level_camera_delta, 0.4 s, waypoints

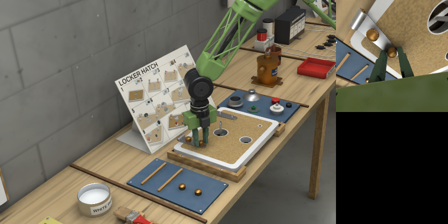R 58 930 1424, 0 100 0, 90 0 44, 28. Base. Camera 979, -3 48 87, 100 7 0

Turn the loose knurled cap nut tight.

R501500500500424500500 B500500500
